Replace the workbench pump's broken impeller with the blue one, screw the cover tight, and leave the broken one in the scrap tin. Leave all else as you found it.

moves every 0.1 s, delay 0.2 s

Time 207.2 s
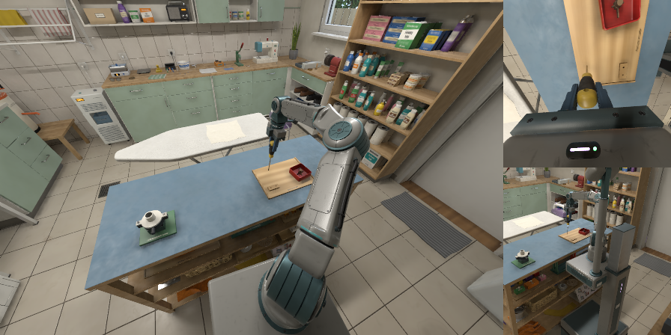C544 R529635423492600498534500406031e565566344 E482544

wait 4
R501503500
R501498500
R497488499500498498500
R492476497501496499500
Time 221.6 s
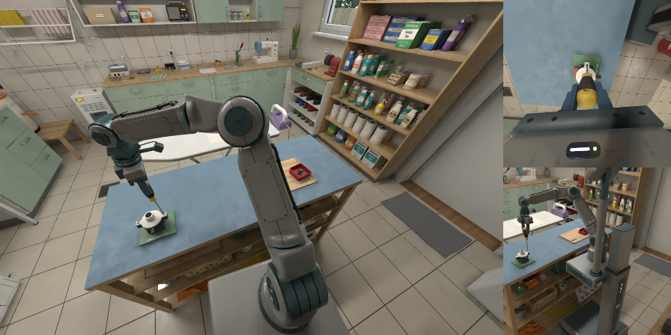C544 R410616342497600498536499407031e496543326 E482544

R500504501500561500500
R500504500500561499500
R499504500500561499500
R500505500500562499500
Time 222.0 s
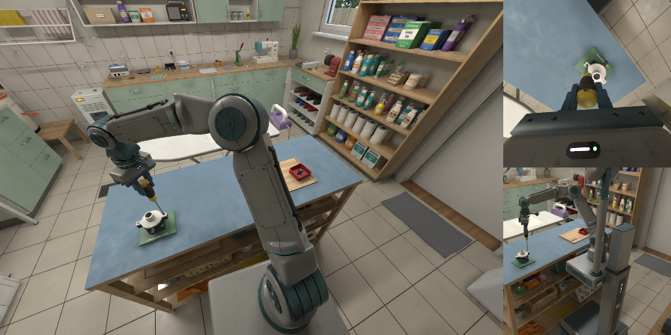C544 R411616342498600501450500414031e494539319 E482544

R500505500500562499500
R500505500500561499500e492499490
R500505500500561499500
R500504500500557499500
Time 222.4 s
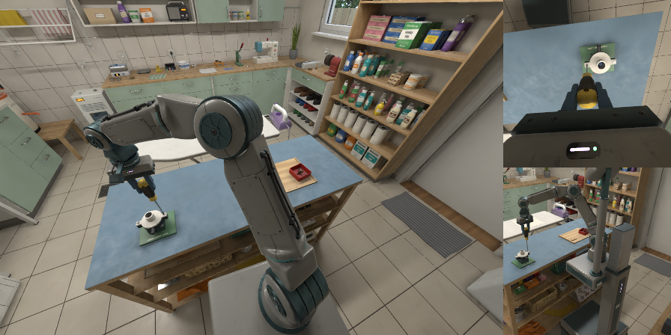C544 R411616342500600503401501486031e490537312 E482544

R500498500500537499500
R500492500500510500500
R501492501500479501500
R501496501500455501500
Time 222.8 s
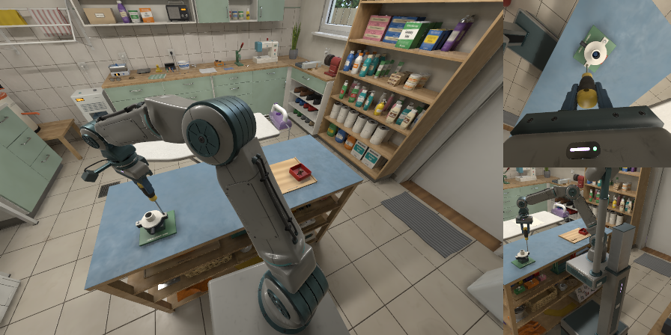C544 R411616341503600502412502548031e489536309 E482544

R500500501500445500500
R499500500500443500500e508503513
R500499500500442501500
R500499500500442501500
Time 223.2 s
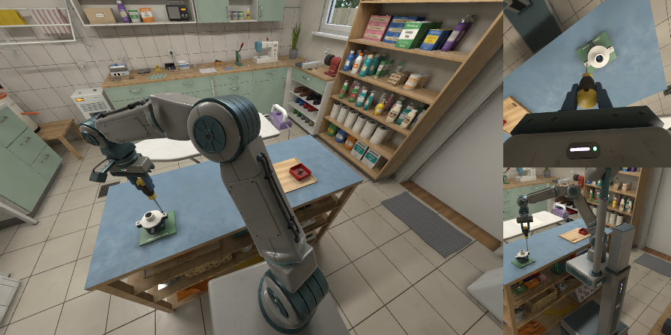C544 R411614342501600503401501486031e492537313 E482544

R500500500500442501500
R499500500500442501500
R500500500500442501500e507509519
R500500500500442501500
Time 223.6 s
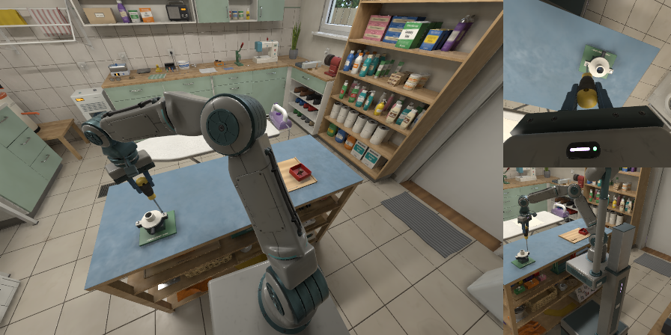C544 R411614342498600502447500416031e495539318 E482544

R500500500500443501500
R500500500500443501500
R501500499500442500500e503514521
R500500500500442501500
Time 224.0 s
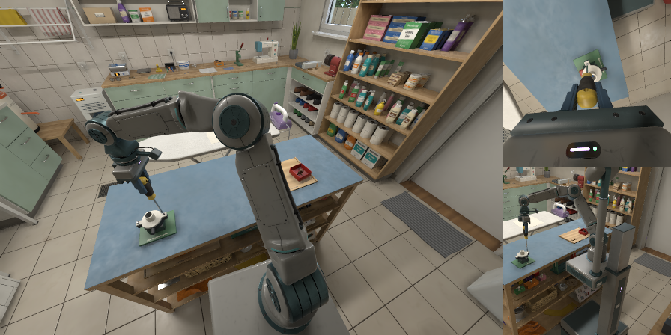C544 R410614342497600498539500408031e497543326 E482544

R500500500500442501500
R500500499500442501500
R500500499500442501500e499518518
R501501500500442501500
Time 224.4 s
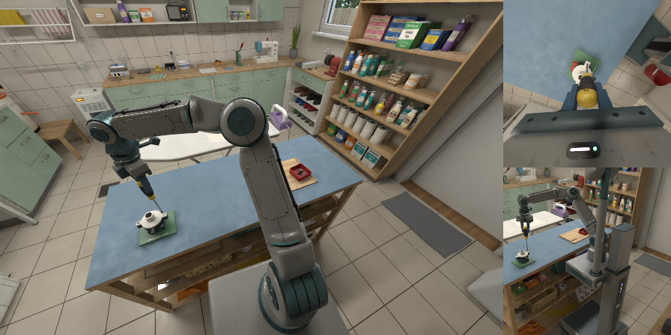C544 R410614341499600496592499460031e498550335 E482544

R501501501500442501500
R501500500500442501500
R500500500500443501500e497519514
R500500500500445501500
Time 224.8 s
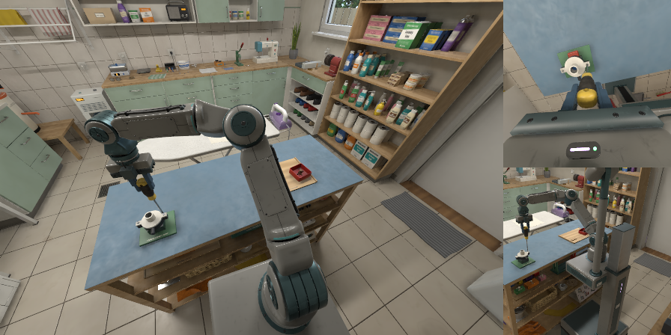C544 R410615341502600496590500543031e497557341 E482544

R500501500500455501500
R500501499500468501500
R501504500500483500500
R500506501
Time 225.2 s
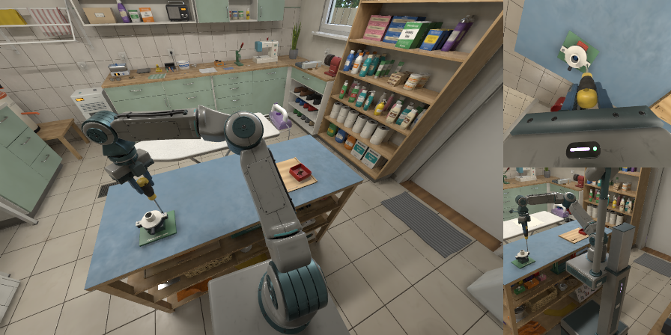C544 R410615341504600498539501592031e496563345 E482544

R500505500
R500504500
R500504500
hold
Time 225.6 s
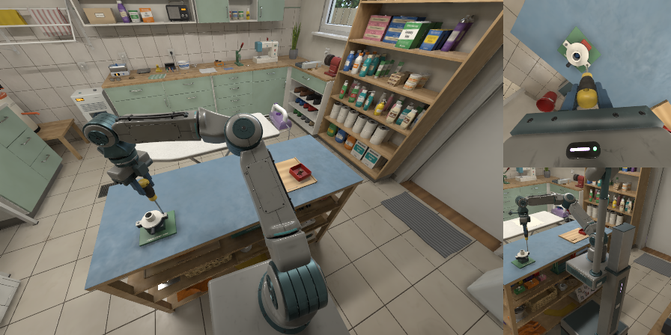C544 R410616342504600498530501596031e495563346 E482544

hold
R500504500500525500500e502497498
R500504500499550499500e503490494
R500503500499560499500e504485490
R499503499500561499500
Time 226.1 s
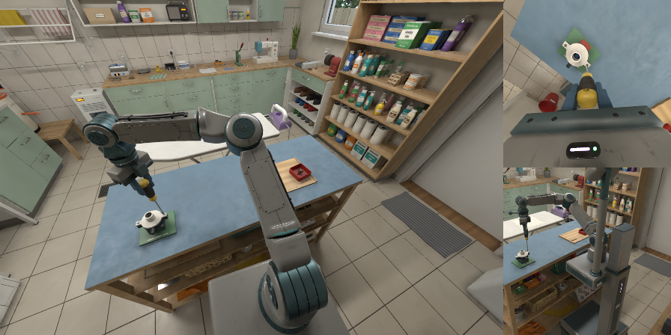C544 R410616342503600497561501580031e496561344 E482544

R499503499500561499500
R499504499500561499500e502483486
R499504500500561499500e502484486
R499504500500561499500e501483484
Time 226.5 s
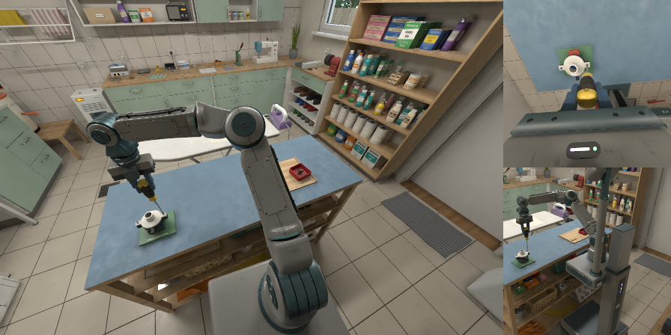C544 R410616342500600496599500514031e497553338 E482544

R499504500500562499500
R499504500500562499500
R499504500500561499500
R499504501500561499500
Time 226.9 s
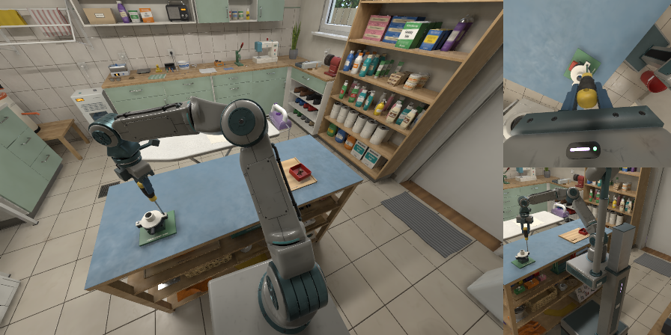C544 R410616341498600497573500431031e497546330 E482544

R499504501500561499500e496488482
R499504501500561499500e495490483
R500504501500562500500e494491482
R500504500500562500500e494492482
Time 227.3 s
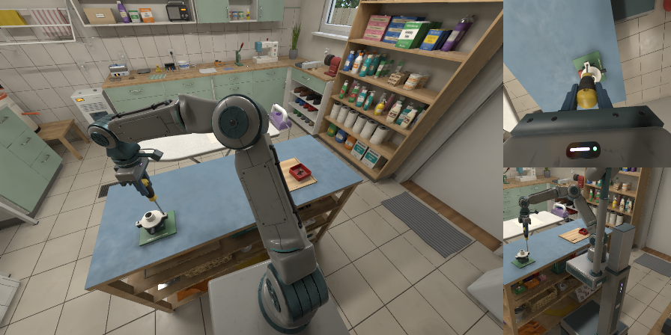C544 R410617342497600500492500400031e495541322 E482544

R500504500501561499500e492494484
R500504500500561499500
R500504501500562499500
R500504500500562499500
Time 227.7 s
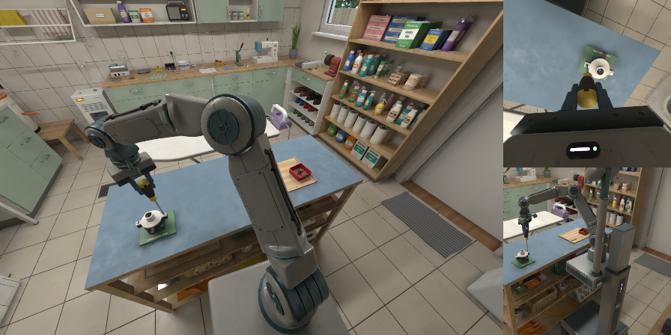C544 R411616342500600503411501454031e492538315 E482544

R500504500500561499500
R501503500500557499500
R501498500500536500500
R500492500500510500500
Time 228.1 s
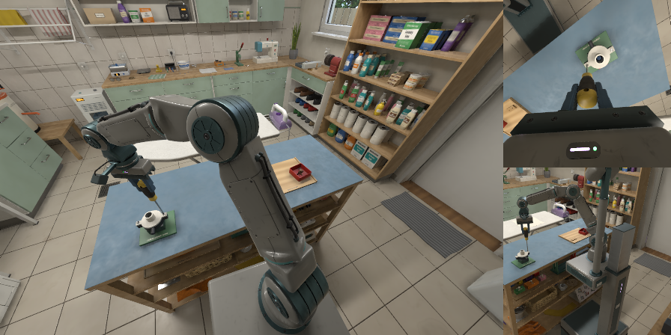C544 R411616342502600502404501529031e488537310 E482544

R500492500501479500500
R500496501501455501500e507501509
R500499501500445501500e509502513
R500500501499443500500
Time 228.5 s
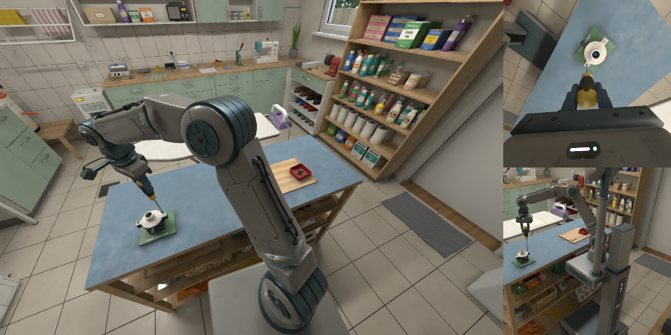C544 R411614342502600503404501527031e490536310 E482544

R500500499500442500500
R499500499500442501500
R500500500500442501500
R500500501500442501500e508507518
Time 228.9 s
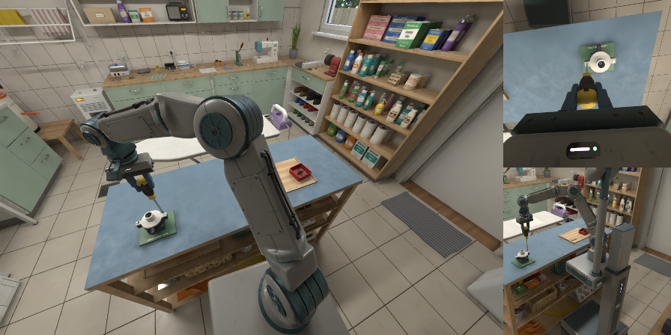C544 R411614342499600503416501445031e493537315 E482544

R500500500500442501500
R500500500500443501500
R500500499500443501500
R500499499500442501500
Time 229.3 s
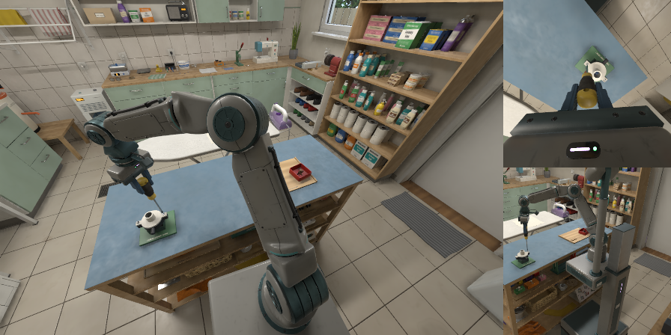C544 R410614342497600500487500401031e496540322 E482544

R500500500500442501500e504515522
R500500500500442501500
R501500500500442501500
R500500499500442501500
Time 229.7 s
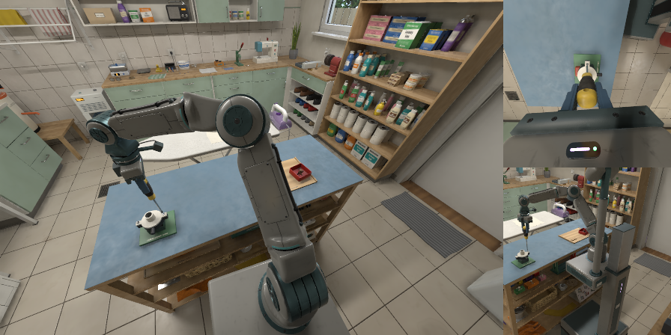C544 R410614341497600497566500425031e498546331 E482544

R500500500500442501500e499518518
R500501500500442501500
R501501500500442501500
R501500500500442501500e497518515
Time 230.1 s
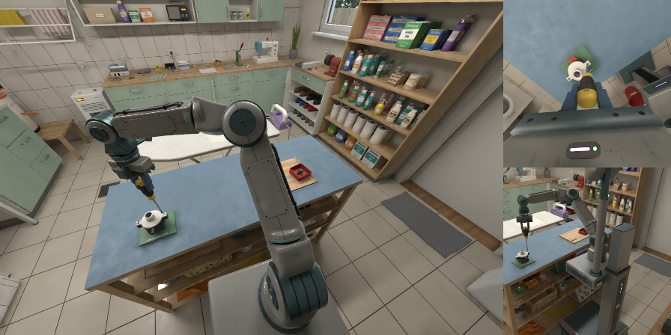C544 R410615341501600495599500512031e497553338 E482544

R500499500500443501500
R500500501500445501500
R500501499500455501500
R501502499500468501500e499511507
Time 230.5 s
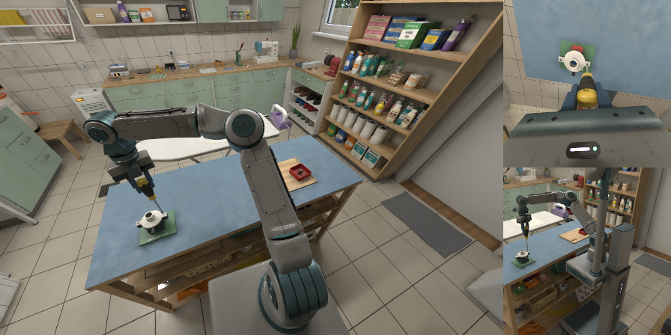C544 R410615341503600496565501576031e496561343 E482544

R501504500500483501500
R500506501
R500504500
R500504500
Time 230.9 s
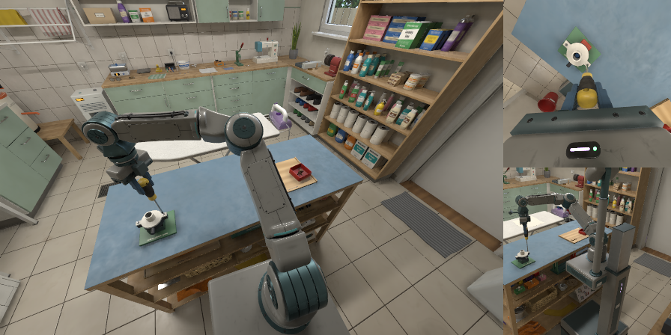C544 R411616341503600498530501596031e496564346 E482544

R499504500500500500500
hold
hold
hold
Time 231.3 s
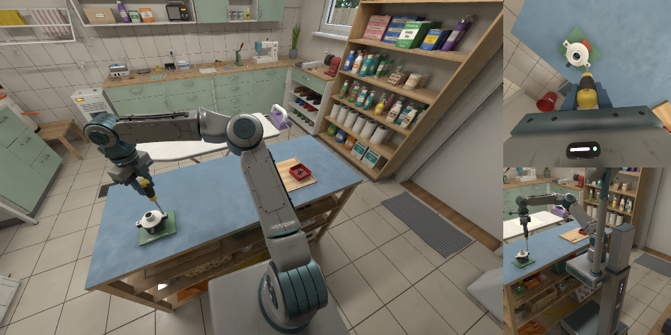C544 R410616342504600498529501596031e495564346 E482544

R500504500500525500500
R500504499500550499500
R500503499500561499500e504485490
R499503499500561499500
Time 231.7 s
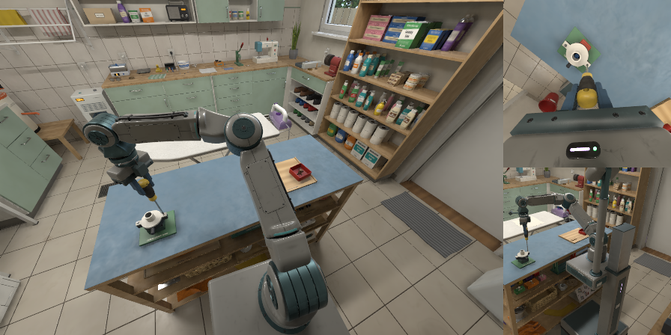C544 R410616341503600497551501586031e496560344 E482544

R499503500499561499500
R499504500499561499500
R499504499500562499500e502483485
R499504499500562499500e501483485
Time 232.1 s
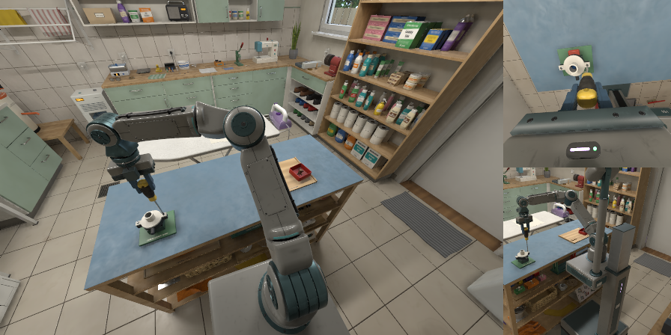C544 R410616342500600495599500514031e497553338 E482544

R499504500500561499500e500483483
R499504500500561499500
R499504500500561499500
R499504501500561499500
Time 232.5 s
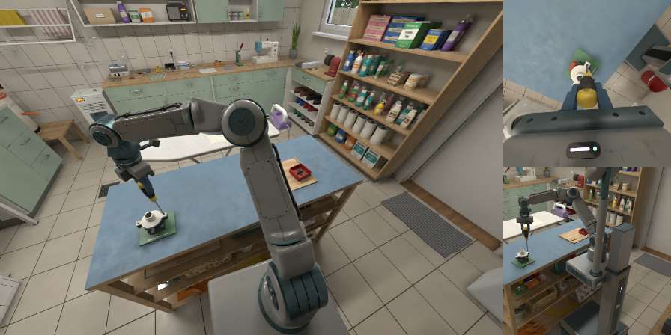C544 R410617341498600497573500431031e497546330 E482544

R499504501500562499500
R499504501500562500500e495490482
R500504501500561500500e495492484
R500504501500561500500e493493484
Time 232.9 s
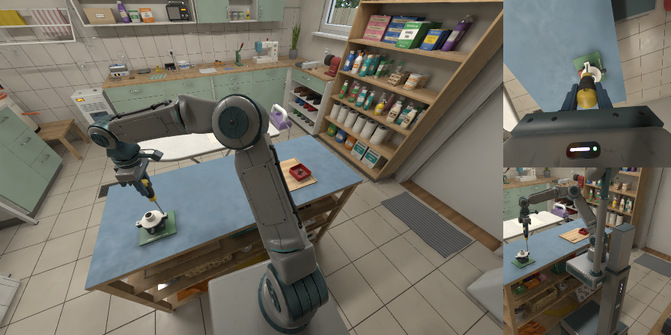C544 R410617342497600500492500400031e495540322 E482544

R500504500500562499500
R500504500500562499500
R500504500500561499500
R500504500500561499500
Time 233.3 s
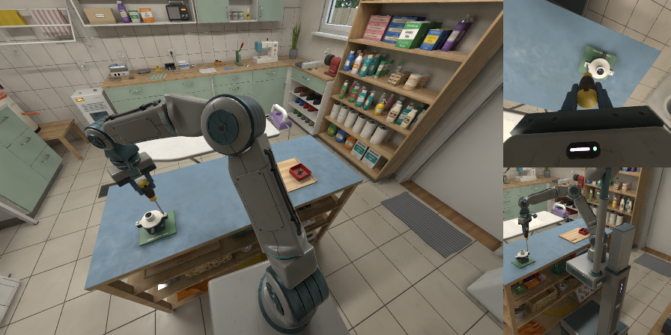C544 R411616342499600503417501444031e492537314 E482544

R500505500500562499500
R501503500500558499500e493499492
R500498500500536500500
R500492500500510500500
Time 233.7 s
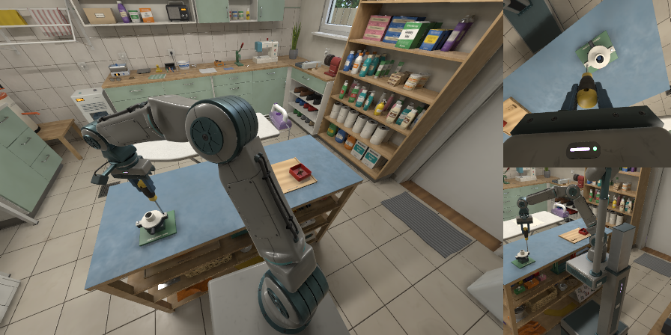C544 R411616342502600503404502530031e488537310 E482544

R500492500500479500500
R500496500500455501500
R500500501500445501500
R500500501500443501500
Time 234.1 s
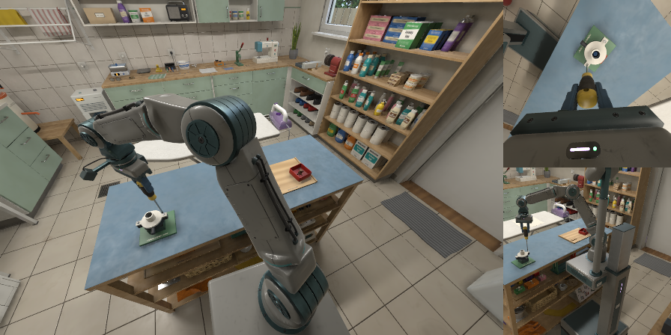C544 R411614342502600503404502527031e489536310 E482544

R500499500500442501500e509503514
R500500500500442501500
R500500501500442501500
R499500500500442501500
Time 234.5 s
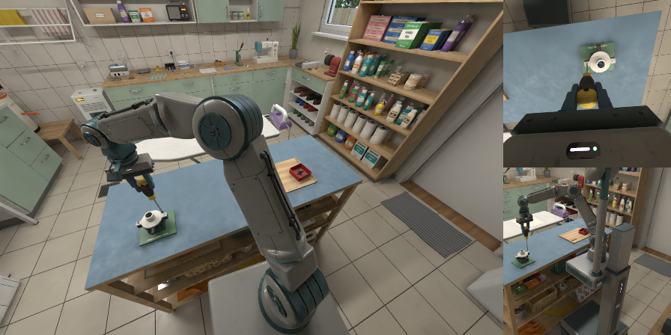C544 R411615342499600503422501437031e493537315 E482544

R499499499500442501500
R500500499500443501500e507510519
R500500500500443501500
R501500500500442501500
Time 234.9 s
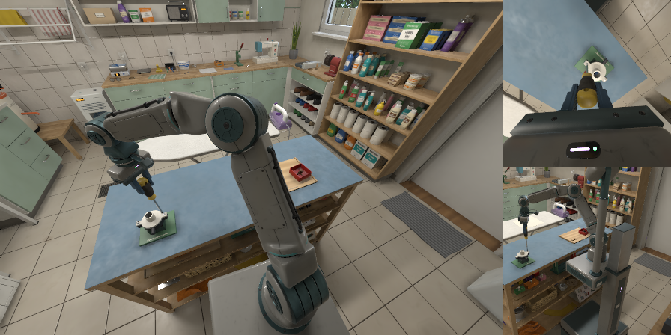C544 R410614341497600500487500401031e496540322 E482544

R500500499500442501500
R500500499501442501500e502515521
R501500500501442501500
R501500500500442501500
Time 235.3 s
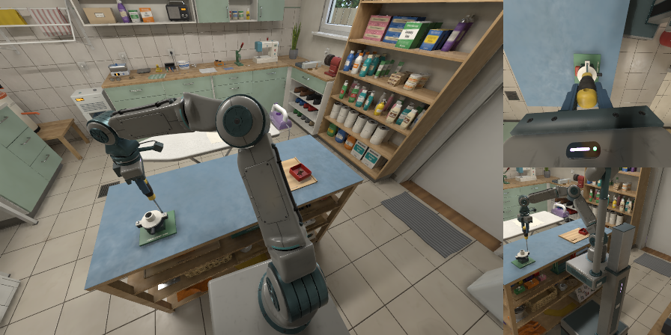C544 R410614341497600497566500425031e498546331 E482544

R500500500500442501500
R500500500500442501500
R501501500500442501500e497520517
R501500500500442501500
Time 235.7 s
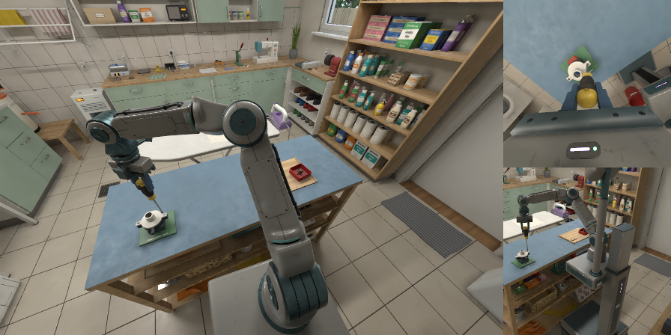C544 R410615341500600496600500502031e497553338 E482544

R500500500500443501500
R500500500500445501500
R500501500500455501500
R501502500500468500500e498512508
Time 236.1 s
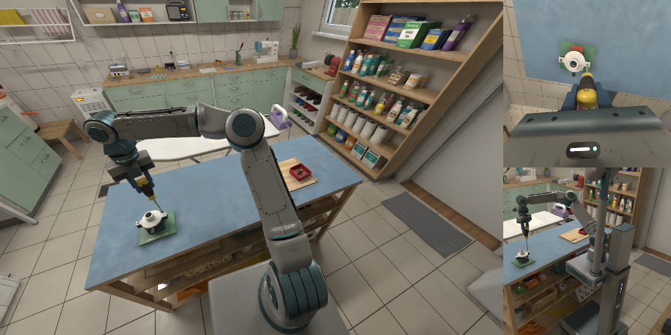C544 R410615341503600496565501576031e496560343 E482544

R501504500500483500500
R500506500
R500504500
R500503500
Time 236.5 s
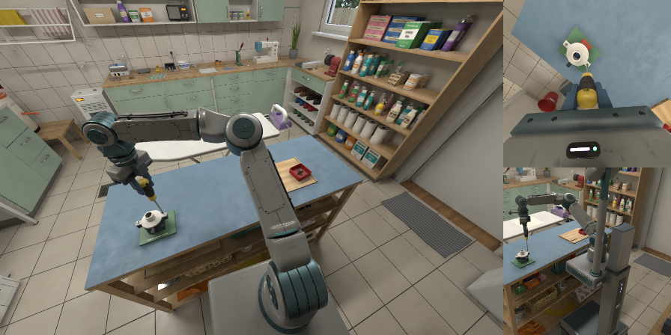C544 R411616341504600498530501596031e495564346 E482544

R500504500
hold
hold
R499504500500525500500
R500503500499550499500
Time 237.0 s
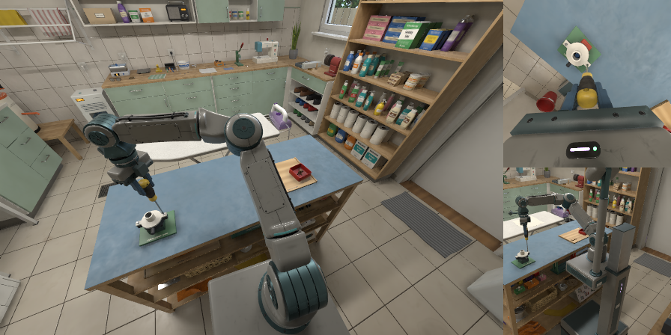C544 R410616342504600498530501596031e495564346 E482544

R500503499500560499500e504484490
R499503499500561499500
R499503499500561499500
R499504500499561499500
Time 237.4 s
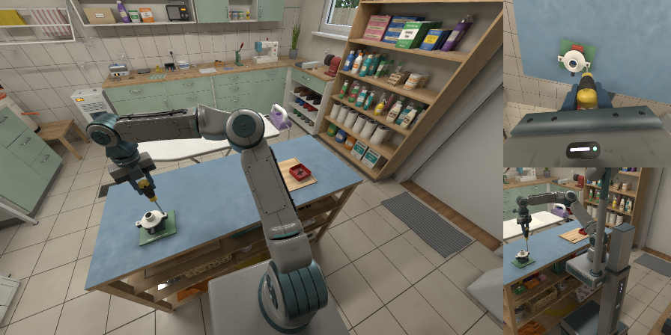C544 R410617341501600496589501546031e497557341 E482544

R499504500500561499500e502483484
R499504500500562499500e501484484
R499504500500562499500
R499504500500561499500
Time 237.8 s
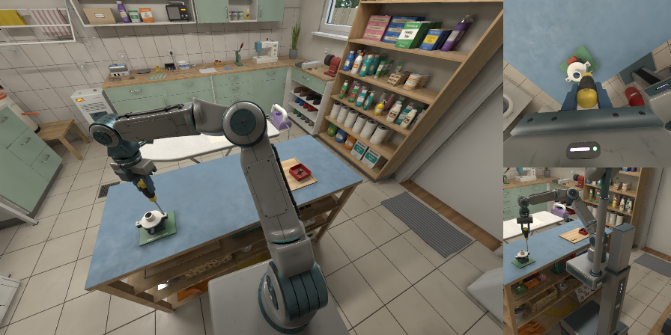C544 R410617341498600496591500459031e498549334 E482544

R499504500500561499500
R499504501500562499500
R499504501500562499500e495489482
R499504501500561499500
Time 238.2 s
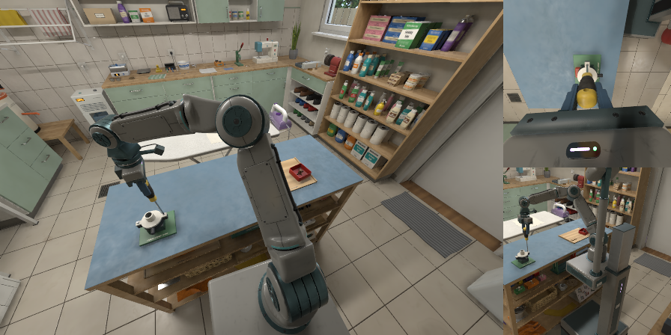C544 R410617342497600500514500401031e496542325 E482544

R500504501500561500500
R500504501500562500500
R500504501500562499500
R500504501500561499500
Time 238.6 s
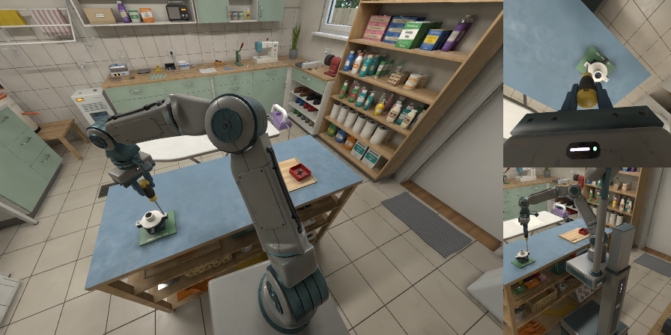C544 R410617342498600502440500420031e493538317 E482544

R500504500500561499500e492498488
R501504500501562499500e492499490
R501504500500562499500
R501503500500557499500
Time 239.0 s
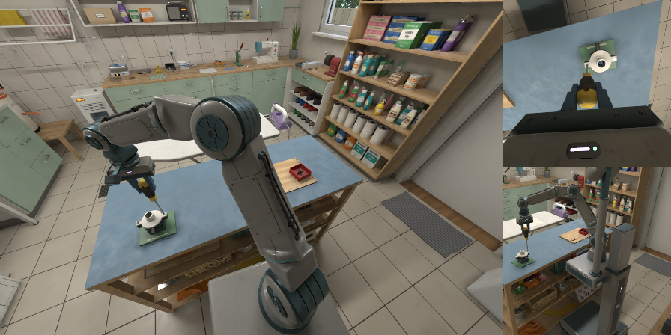C544 R411617342502600503400502508031e490537312 E482544

R500498500500536499500
R500493500500510500500
R500492500500479501500
R501495500500456501500
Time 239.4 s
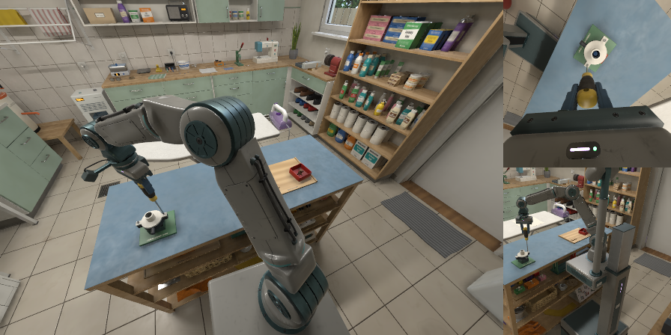C544 R411616342503600502412502547031e488536309 E482544

R500499501500445501500
R499500501500442501500
R500500500500442501500e509503514
R500500500500442501500
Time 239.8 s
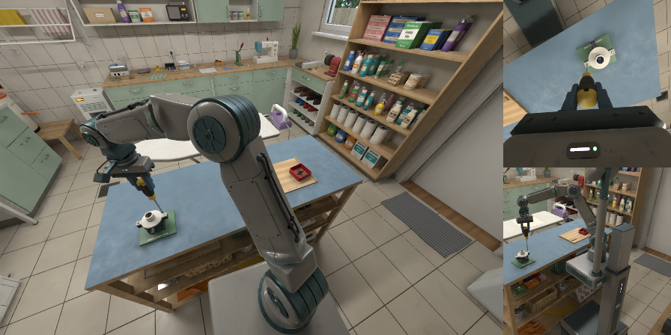C544 R411615342500600503403501475031e491536312 E482544

R500500500500442501500
R499500500501443501500
R499500499501443501500e507508518
R500500499500442500500
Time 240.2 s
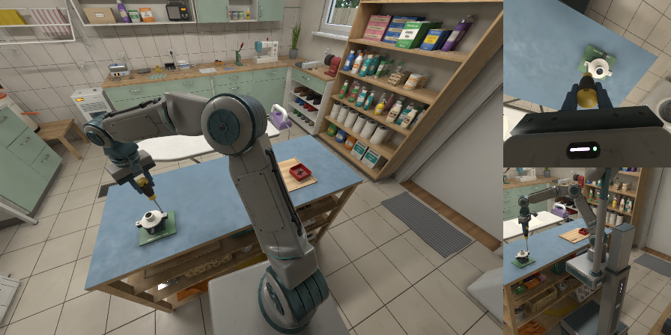C544 R410615342497600502456500410031e495538318 E482544

R500500501500442501500
R500500500500442501500
R500500499500442501500
R501500499500442501500e503515521
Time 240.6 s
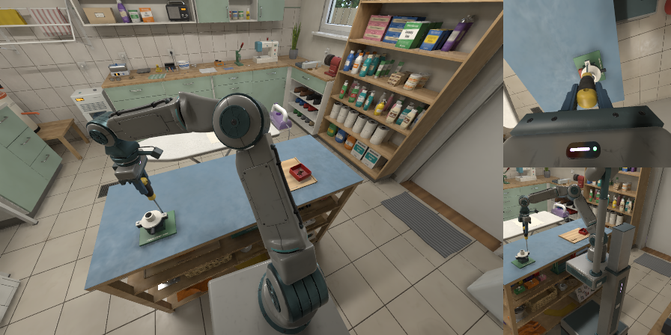C544 R410615342496600499539500408031e497543326 E482544

R501500500500442501500
R501500500500442501500
R500500499500442501500
R500500499500442501500e498519517
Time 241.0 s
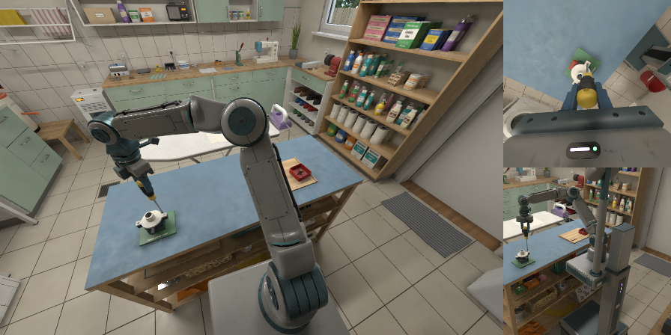C544 R410615341498600495595500470031e498549334 E482544

R501500500500443501500
R501500501500443501500
R500500500500442501500e496518514
R500501500500444501500
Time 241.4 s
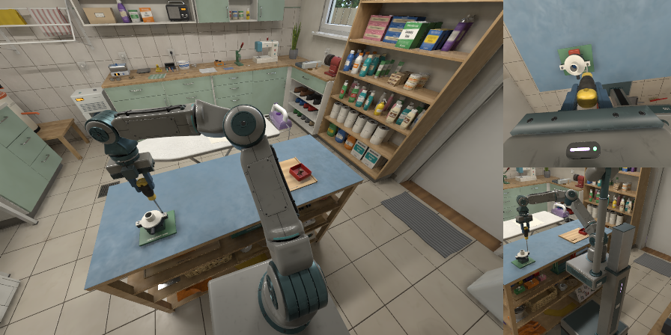C544 R410615341502600495585501552031e497556341 E482544

R501501501500455501500
R501501500500468501500
R500503499500483500500
R500506500
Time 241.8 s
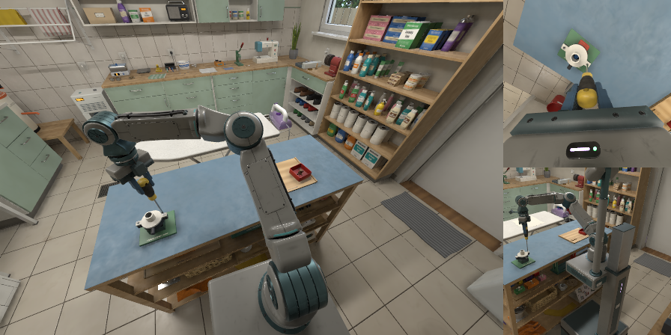C544 R410615342504600497534501594031e496562345 E482544

R500505500
R501503500
hold
R500503500
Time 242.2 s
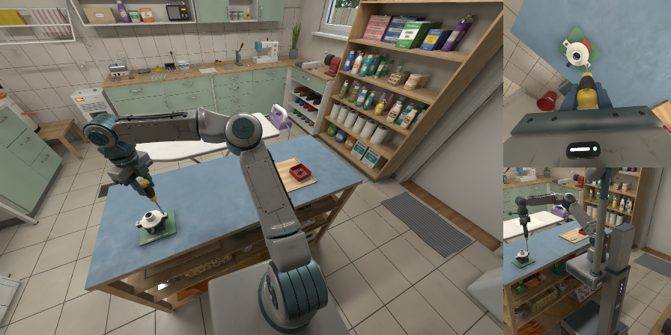C544 R410616341504600498530501596031e495563345 E482544

hold
hold
R500503500500525500500e502497498
R500503500499550499500
R500503500499560499500
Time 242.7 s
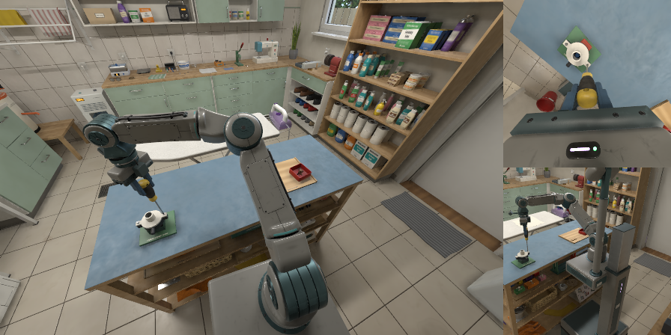C544 R410617341504600497542501591031e495562345 E482544

R499503499500561499500
R499503499500561499500e503483487
R499504499500561499500
R499504500500561499500
